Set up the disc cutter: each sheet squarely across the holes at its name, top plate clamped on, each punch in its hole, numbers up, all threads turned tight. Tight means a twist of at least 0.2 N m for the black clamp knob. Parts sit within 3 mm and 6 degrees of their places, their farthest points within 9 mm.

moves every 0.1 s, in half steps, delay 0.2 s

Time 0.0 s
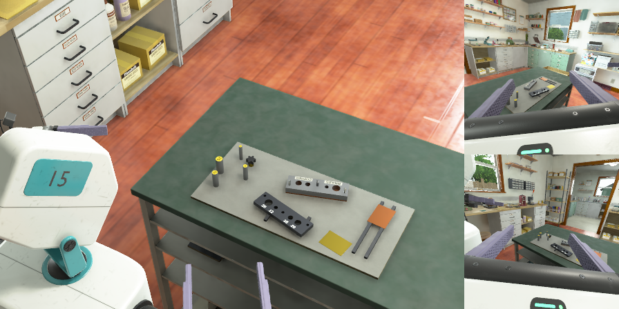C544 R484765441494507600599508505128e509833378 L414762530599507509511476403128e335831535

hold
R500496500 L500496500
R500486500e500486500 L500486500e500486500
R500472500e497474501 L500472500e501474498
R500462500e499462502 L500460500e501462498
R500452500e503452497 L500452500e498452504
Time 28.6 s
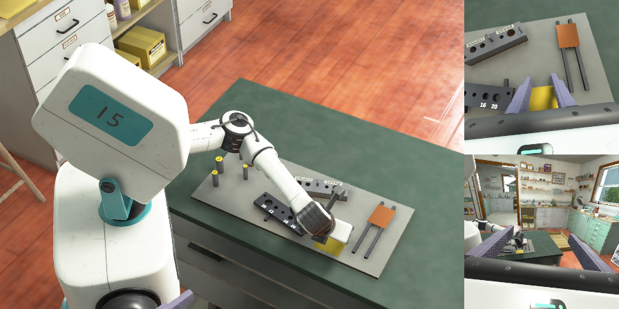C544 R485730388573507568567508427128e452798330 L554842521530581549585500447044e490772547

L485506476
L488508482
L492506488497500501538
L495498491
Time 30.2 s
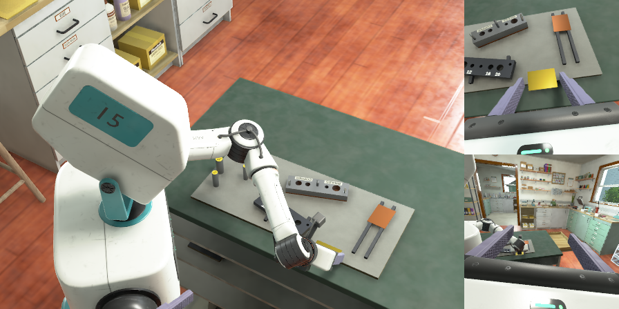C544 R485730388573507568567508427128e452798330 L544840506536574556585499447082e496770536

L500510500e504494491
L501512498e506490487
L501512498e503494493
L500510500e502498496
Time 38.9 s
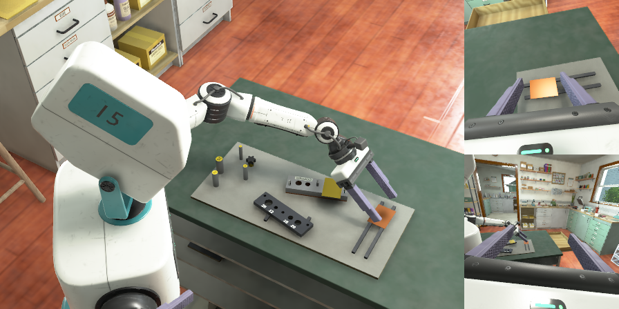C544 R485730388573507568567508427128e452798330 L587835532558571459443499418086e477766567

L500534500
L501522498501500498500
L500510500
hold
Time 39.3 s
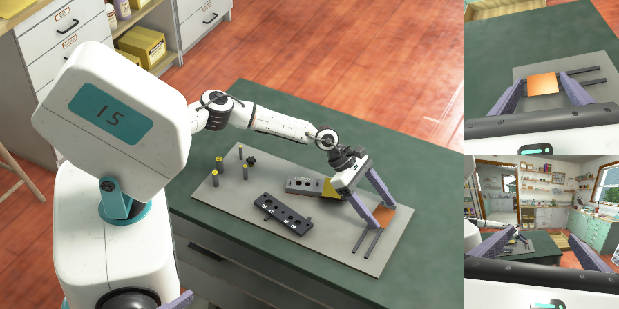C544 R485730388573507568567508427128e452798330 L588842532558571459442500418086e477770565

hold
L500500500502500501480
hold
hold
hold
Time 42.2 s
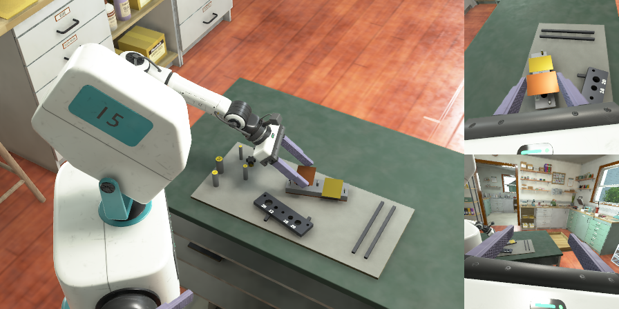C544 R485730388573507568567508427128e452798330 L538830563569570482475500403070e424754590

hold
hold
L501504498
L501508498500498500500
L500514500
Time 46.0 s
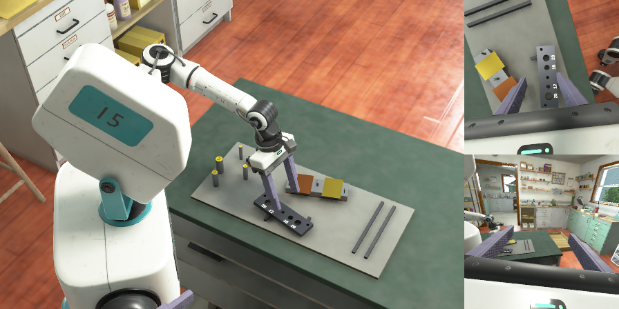C544 R485730388573507568567508427128e452798330 L521830539518597484431501428070e445747586

L497512497501504503500
hold
hold
hold
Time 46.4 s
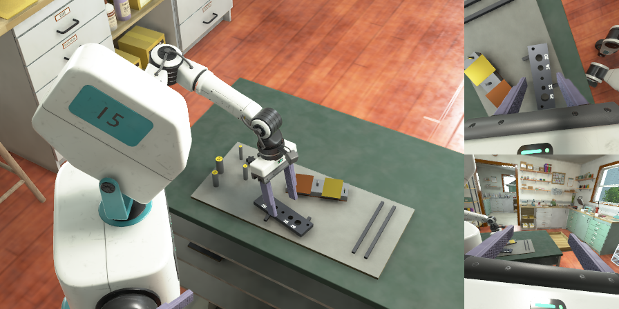C544 R485730388573507568567508427128e452798330 L520833538515598485428500430070e448747585

L499508502
L499518502
L500530500
L499536497502500501500e510504498
L498532499e513502495
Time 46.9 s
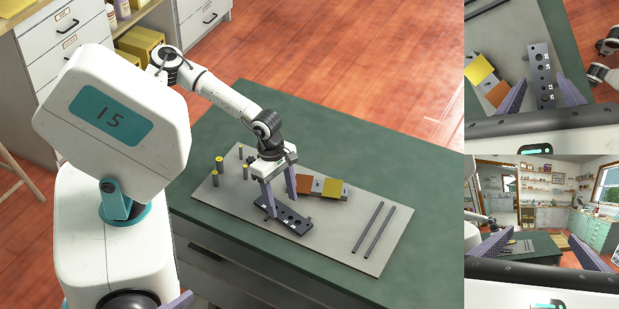C544 R485730388573507568567508427128e452798330 L520836538515598485428500430070e448748585

L500522500
L500510500
hold
hold
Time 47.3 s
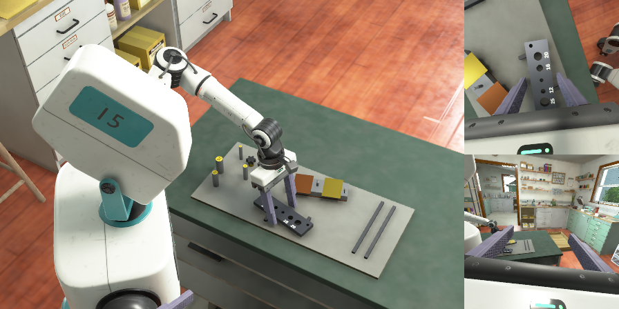C544 R485730388573507568567508427128e452798329 L520841538514598486428500430070e450749585

L500500500500498500471
hold
hold
hold
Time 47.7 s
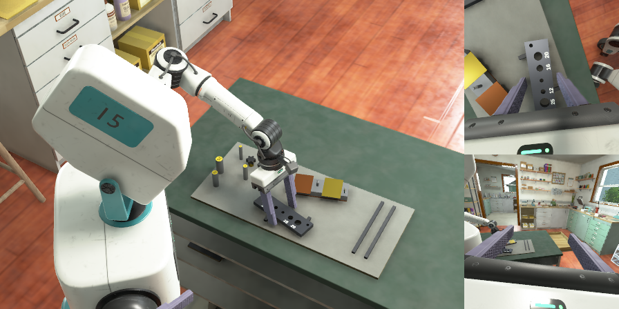C544 R485730388573507568567508427128e452798329 L520842538515598486429500429070e450749585

hold
hold
hold
hold
hold
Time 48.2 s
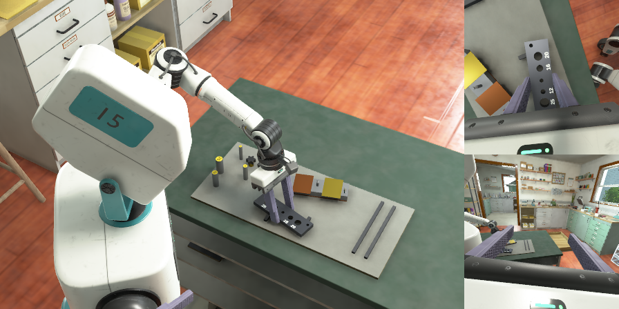C544 R485730388573507568567508427128e452798329 L520842538515598486429500430050e450749585

hold
L500490500
L500476500
L503450499
L503428499
L500408500
L500400500
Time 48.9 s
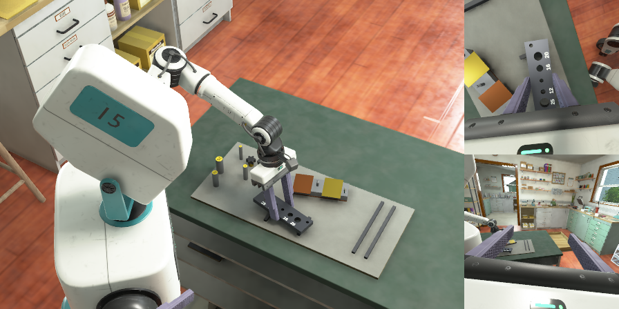C544 R485730388573507568567508427128e452797329 L520835538514598486429500429050e448747585

L501408498e487470501
L501422498
L500444500
L500466500
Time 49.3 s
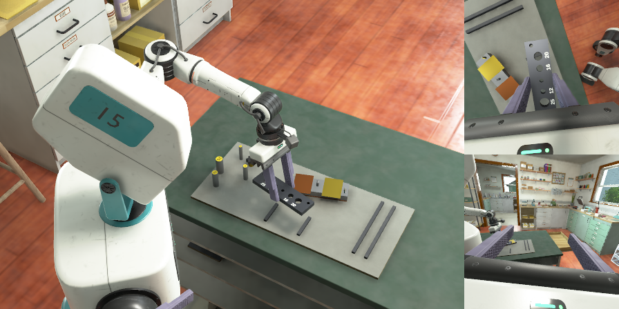C544 R485730388573507568567508427128e452798330 L520816538514598486429500430050e445741585

L500482500
hold
hold
hold
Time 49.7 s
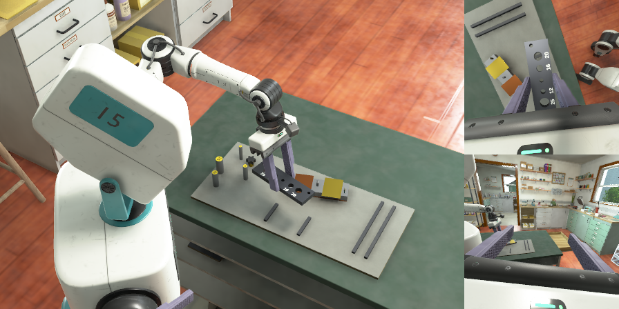C544 R485730388573507568567508427128e452798330 L520810538514598486429500429050e445740585

hold
L502494501498498499500
L506492505498492499500
L513490510500484500500
L518490513501478498500
L521488516501472498500
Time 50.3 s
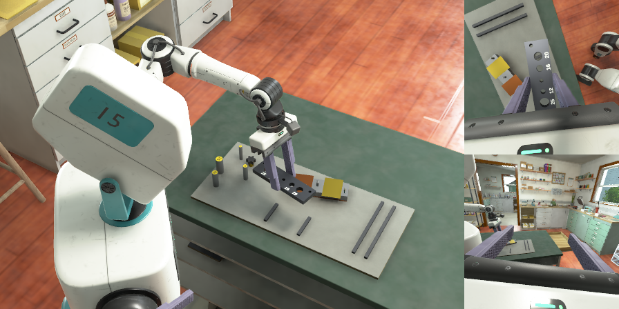C544 R485730388573507568567508427128e452798330 L520810539515598485431500428050e445740585

L524484520500466500500e512504497
L530482522500460500500e517510497
L531484525500456500500e518506495
L532482525501452498500e519500493
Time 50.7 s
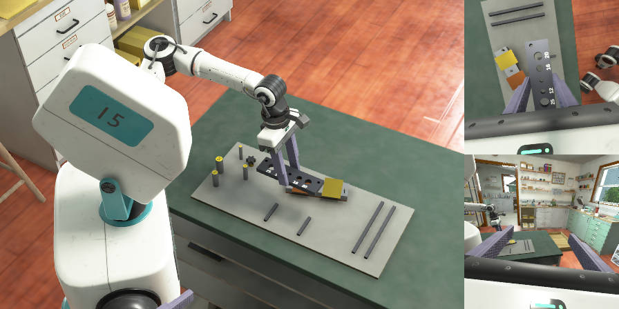C544 R485730388573507568567508427128e452798330 L525808542518598490448500415050e447740585

L534478526501446498500e524500491
L536478527500442500500e529502489
L536478527498438499500e533500486
L536478527501434498500e533506486
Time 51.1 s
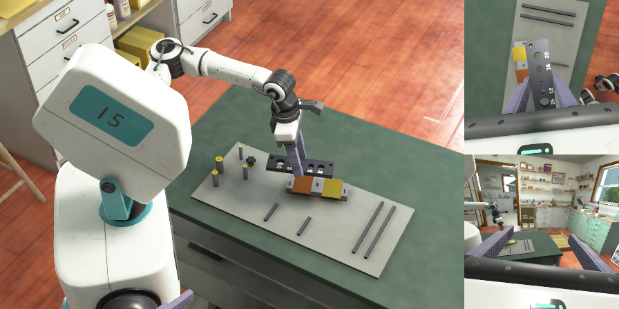C544 R485730388573507568567508427128e452798330 L534805549520598498489501401050e453741583

L534476526501430498500e536506483
L532480525501426498500e540502479
L531480525501422498500e544506476
L527482523500420500500e545508472
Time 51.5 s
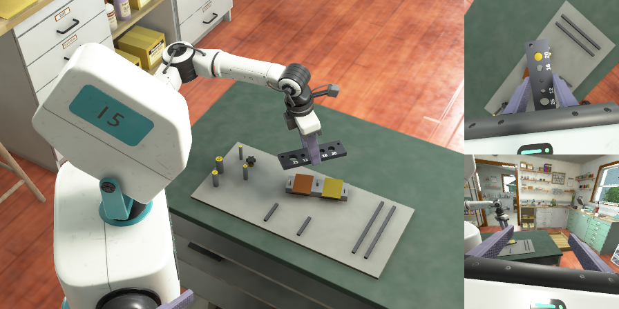C544 R485730388573507568567508427128e452798330 L541801555518598508540500408050e462742579

L523486521498418499500e546510470
L520490520501414498500e545510468
L517494516501412498500e543510467
L512498512501414498500e542516466
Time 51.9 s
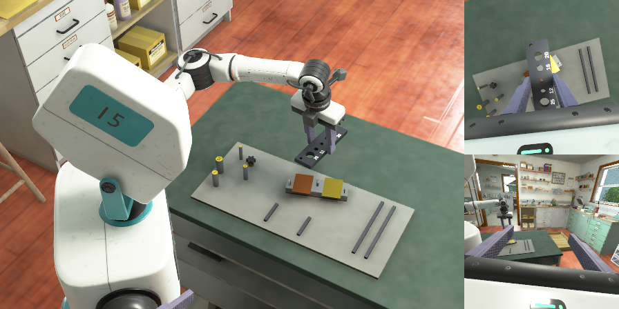C544 R485730388573507568567508427128e452798330 L547799560511598516582501443050e470744574

L507502510501414498500e542518464
L501506507502416501500e533520466
L498508504500418500500
L497512501501422498500e525516474
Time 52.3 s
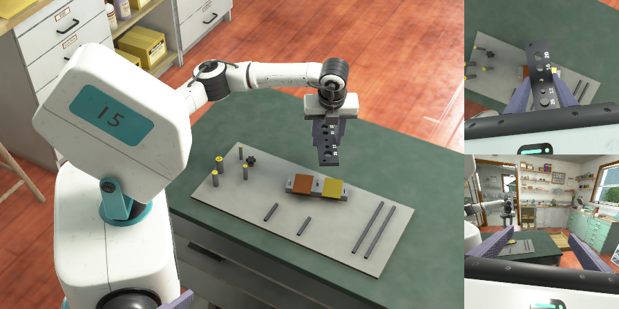C544 R485730388573507568567508427128e452797330 L550800563497598520599501514050e481749564

L494516499503428499500e518522480
L491514496502436501500e514522484
L491512496500442500500
L489514495500448500500
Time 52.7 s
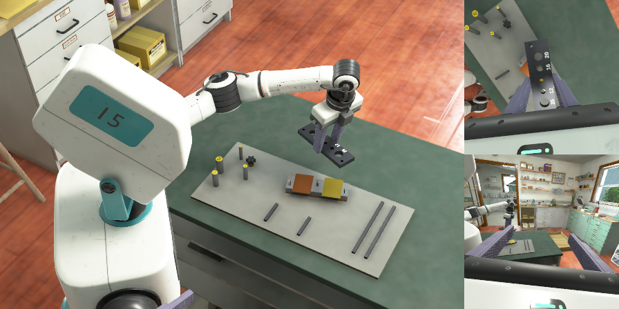C544 R485730388573507568567508427128e452798330 L549803563487598516579500562050e484752560

L491512491500456500500
Re500502500 L492510494502462501500e501518498
L492508494502468501500
L492508494500474500500
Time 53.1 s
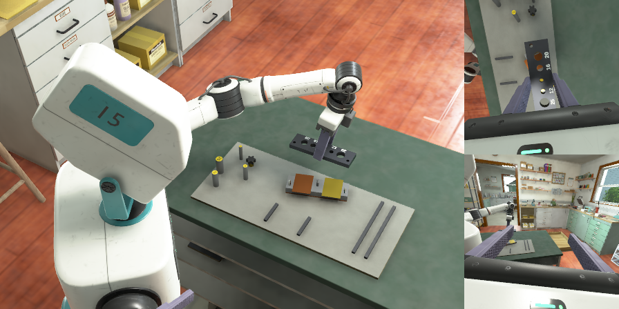C544 R485730388573507568567508427128e452798330 L547807562482598509548500588050e485755559

L494504495500480500500
L496500498500486500500
L499496497500492500500
L499496497
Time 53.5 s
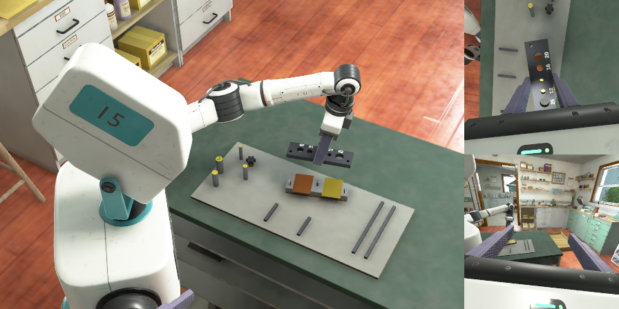C544 R485730388573507568567508427128e452798330 L545810561480598506527500596050e485759559

hold
hold
hold
hold
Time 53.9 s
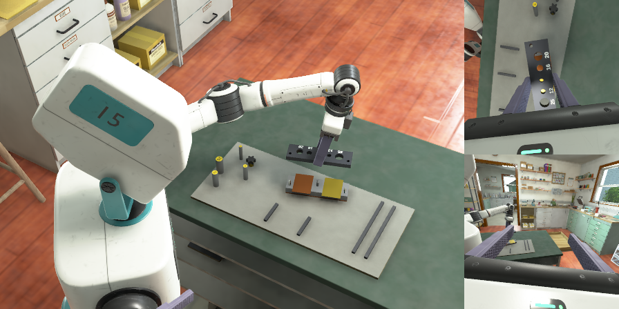C544 R485730388573507568567508427128e452798330 L545810561480598505525500597050e485759559

hold
L498492499
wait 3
L500506500
L500518500
L498540499
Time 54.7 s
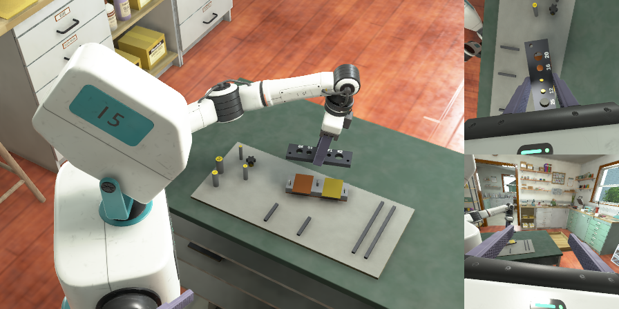C544 R485730388573507568567508427128e452798330 L545810561480598505525500597050e485759560

L498556499500498500500
L500564500
L501558498
L499542497
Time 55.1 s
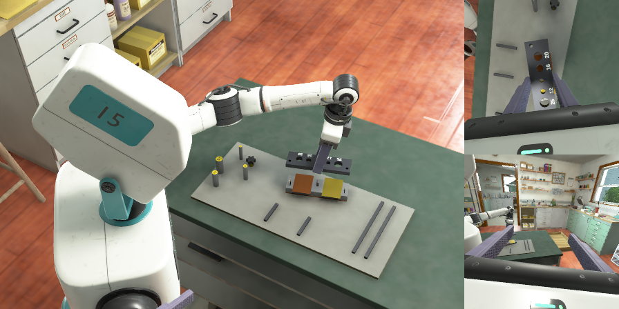C544 R485730388573507568567508427128e452798330 L545821561480598505524500597050e484765560

L498524499
L500508500
hold
hold
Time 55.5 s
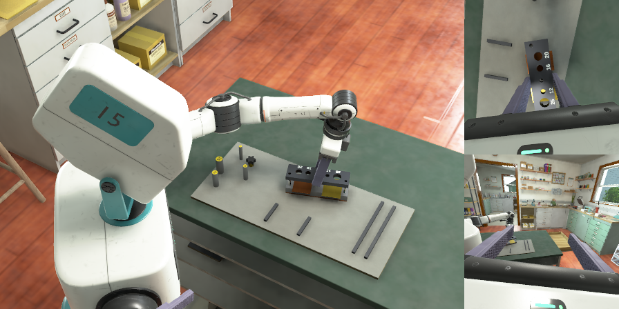C544 R485730388573507568567508427128e452798330 L545831561480598505524500597050e483768560

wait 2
L501496498
L501500498501500503500
L501504498
L501506498500500500500
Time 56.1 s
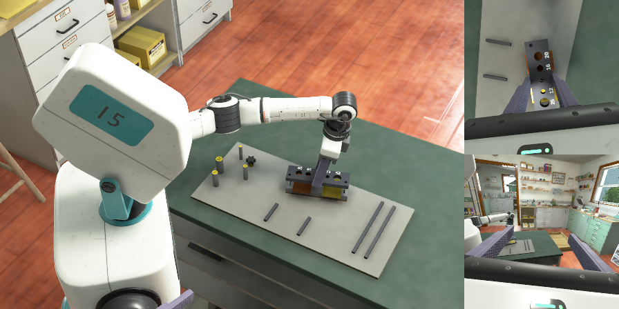C544 R485730388573507568567508427128e452798330 L545831561480598505524500597050e484768559

L497506501
L497506501
L500504500
L501504498
